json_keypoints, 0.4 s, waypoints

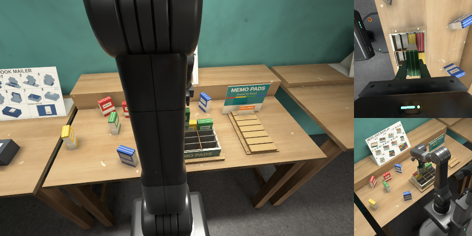R 425 -81 238, 4 0 -100, 100 -1 4, 30. Base. Head -6 44. Camera -88 -9 698, 71 -8 -70, -11 -99 0
{"arm": {"points": [420.4, -81.1, 358.3, 400.6, -80.6, 237.4, 450.3, -80.9, 239.5]}, "base": [0.0, 0.0, 0.000], "head": [-0.110, 0.771]}

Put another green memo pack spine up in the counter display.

{"arm": {"points": [419.7, -128.5, 357.2, 402.9, -128.3, 236.3, 447.6, -128.4, 238.4]}, "base": [0.5, 0.1, 0.000], "head": [-0.108, 0.771]}
